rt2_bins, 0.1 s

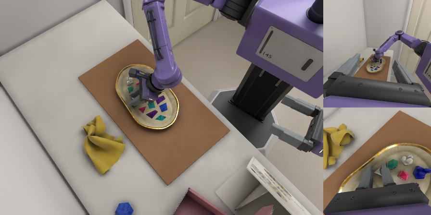R 492 -379 36, 38 -46 -80, -77 -64 0, 27. L 410 57 336, 7 -99 -7, -98 -6 -18, 94. Camera 799 -31 928, -35 -25 -91, -60 80 1

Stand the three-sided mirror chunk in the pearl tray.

0 128 128 129 128 128 128 161 128 128 128 128 128 128 0
